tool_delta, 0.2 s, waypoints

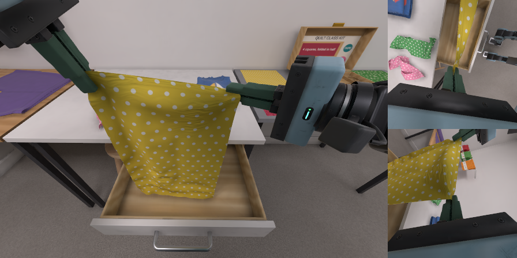R 69 121 231, -82 11 57, -10 -99 6, 2. L -154 92 204, 14 96 23, -1 23 -97, 2. Base. Head 0 42. Camera 1174, 0 67 74, 100 0 0

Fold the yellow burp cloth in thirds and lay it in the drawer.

R511510491498502499498 L502511488499500500498 B500500500
